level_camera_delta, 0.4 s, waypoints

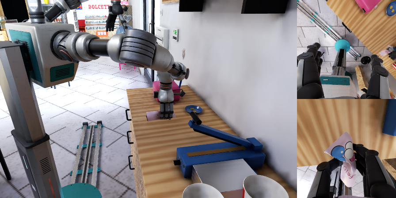R 81 492 888, 0 100 0, 13 0 -99, 4, tips 0 -6 142, 23 15 149, 0 15 145, -23 12 147. L -192 111 1289, 0 100 0, 76 0 -65, 126, tips 0 76 145, 23 -74 147, 0 -74 147, -23 -74 147. Base. Camera 1536, 0 41 91, 100 0 0

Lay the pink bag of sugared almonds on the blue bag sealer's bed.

R464492387502552505496t500508496i500498499m500488495r500498499 L499500499 B500500500
